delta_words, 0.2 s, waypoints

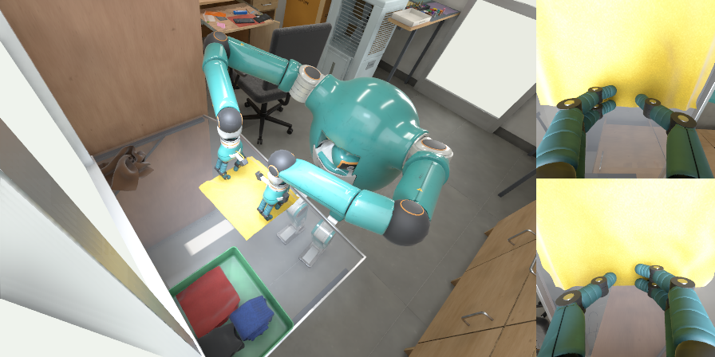R -47 715 590, 2 100 3, -72 4 -69, 25, tips 0 -22 145, 12 21 147, -12 21 147. L 102 713 438, 4 100 3, 73 -4 68, 26, tips 0 22 145, 12 -20 147, -12 -21 146. Base. Camera 1574, 9 78 62, 99 -12 0

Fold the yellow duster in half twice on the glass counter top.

R down 4 tipaway 0 open 1t500500500i500500500m500500500 L down 4 tipaway 0 close 1t500500500i500500500m500500501
